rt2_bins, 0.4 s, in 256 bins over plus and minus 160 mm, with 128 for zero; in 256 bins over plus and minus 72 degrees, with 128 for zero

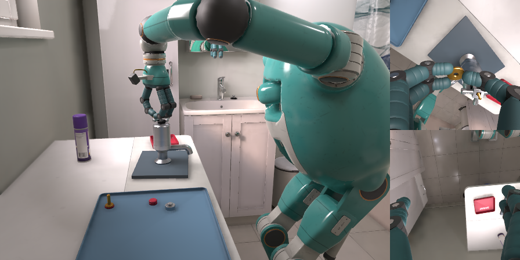R 275 -343 329, 0 0 -100, 0 100 0, 126, tips 0 -75 146, 12 74 147, -12 74 147. L 502 90 170, 0 -1 -100, 64 -77 1, 12, tips 0 18 130, 12 -10 130, -12 -12 131. Base. Camera 469 931 374, -8 -96 -28, -100 9 0

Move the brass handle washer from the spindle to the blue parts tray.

0 128 128 128 128 128 128 0 128 128 128 128 128 128 128 128 128 138 190 93 128 128 128 255 128 128 128 128 128 128 128 128 128 128 128 128
